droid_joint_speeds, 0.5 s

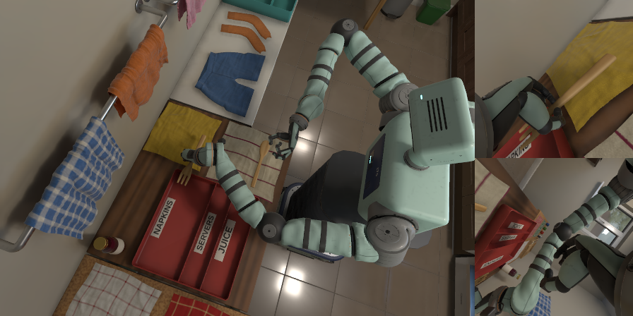R joints 97 63 -90 132 -13 -20 34, 446 36 227, 80 55 -25, -57 82 0, 15, tips 14 20 90, 14 59 92, 5 36 62. L joints 76 27 -47 58 60 -79 64, 708 110 61, 0 1 -100, -100 1 0, 4, tips 15 -26 91, 15 -49 91, 5 -37 54. Torso joints 201. Base. Camera 501 429 1024, 4 -38 -92, -95 -31 8

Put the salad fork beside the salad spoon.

[-0.19, 0.20, 0.15, 0.05, 1.49, -1.21, 1.50, 0.81, 0.000, 0.000, 0.000, 0.000, 0.000, 0.000, 0.000, 0.000, 0.000, 0.00, 0.00, 0.00, -0.01, 0.00, 0.01, -0.01, 1.00, 0.000, 0.000, 0.000, 0.000, 0.000, 0.000, 0.000, 0.000, 0.000, 0.002, 0.000, 0.000, 0.000]
